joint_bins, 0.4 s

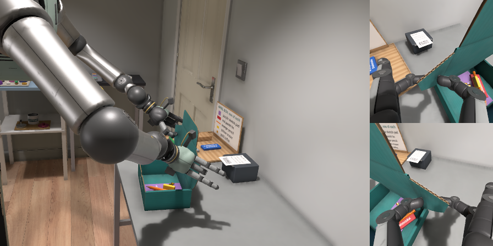R joints 47 43 -97 104 13 -36 155, 571 -62 171, 72 40 -57, 49 -87 0, 26, tips 0 -24 129, 23 103 129, 0 20 131, -23 103 129. L joints 22 60 -61 103 -3 -16 148, 573 228 169, 71 -41 -58, -50 -87 0, 16, tips 0 19 126, 23 -90 140, 0 -15 127, -23 -95 135. Torso joints 934. Base. Camera 252 -997 695, 25 90 -35, 97 -24 8

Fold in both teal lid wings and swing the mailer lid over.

121 125 127 135 144 111 120 8 128 134 127 128 122 133 128 121 126 128 122 133 119 129 128 139 141 114 127 1 128 125 127 128 129 129 128 133 126 128 133 131 128 128 128 128
